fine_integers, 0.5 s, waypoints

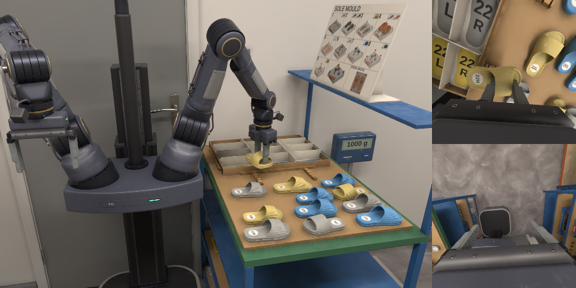R 412 -170 306, 0 0 -100, 0 -100 0, 110. L 43 468 115, 1 1 -100, 93 36 1, 34. Base. Camera 1205 80 642, -92 17 -36, 18 98 0
41165,-17003,30620,-31414,7,30,11000,4350,46815,11471,-17776,-25902,-160,3401,0,0,0

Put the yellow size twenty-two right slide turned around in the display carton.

41158,-16993,30624,-31414,7,15,11000,-4054,45070,11280,-3227,-31168,-16,3304,-1,1,1
